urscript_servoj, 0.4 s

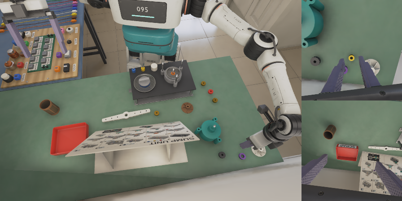R joints 151 75 -112 116 -72 91 -154, 418 -321 1125, 46 14 -88, -30 95 0, 128. L joints 88 50 -90 41 -90 88 -153, 557 533 851, 0 0 -100, -58 81 0, 37. Torso joints 303. Base. Camera 769 166 1572, -43 -11 -90, -18 98 -3
servoj([2.6369, 1.3086, -1.9512, 2.0333, -1.2499, 1.5803, -2.6961]) # right
rq_move(0) # right
servoj([1.5327, 0.8772, -1.5660, 0.7225, -1.5682, 1.5346, -2.6773]) # left
rq_move(180) # left
set_torso([0.303])
set_base([0.000, 0.000, 0.0000])

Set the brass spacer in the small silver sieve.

servoj([1.4610, 0.8512, -1.5630, 0.6789, -1.5579, 1.4662, -2.6955]) # left
set_base([0.000, 0.000, -0.0004])
